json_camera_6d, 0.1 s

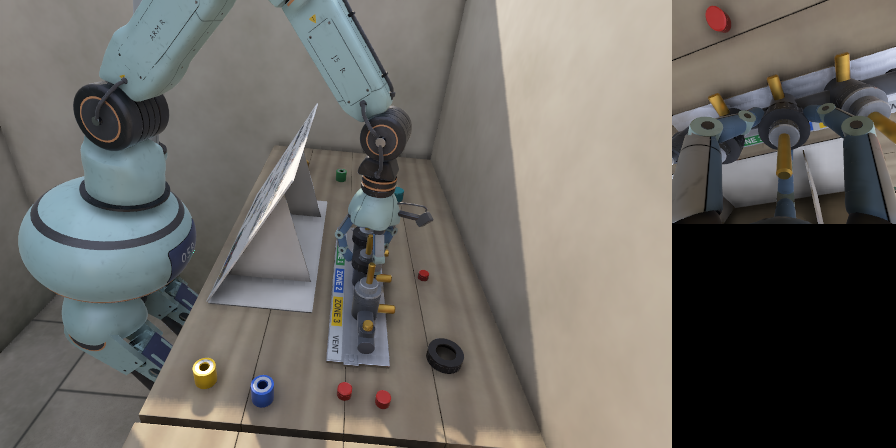R 60 67 759, -8 84 53, -76 29 -58, 51, tips 0 -34 146, 31 15 146, -27 19 146. Base. Camera 521, 8 -84 -53
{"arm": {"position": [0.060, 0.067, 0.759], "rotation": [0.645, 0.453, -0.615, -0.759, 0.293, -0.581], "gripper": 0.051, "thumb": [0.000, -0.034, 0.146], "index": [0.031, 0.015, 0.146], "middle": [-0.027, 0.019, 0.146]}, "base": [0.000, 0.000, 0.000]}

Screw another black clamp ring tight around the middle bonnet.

{"arm": {"position": [0.062, 0.066, 0.758], "rotation": [0.363, 0.524, -0.770, -0.928, 0.130, -0.349], "gripper": 0.037, "thumb": [0.000, -0.015, 0.139], "index": [0.006, 0.004, 0.136], "middle": [-0.007, 0.001, 0.136]}, "base": [0.000, 0.000, 0.000]}
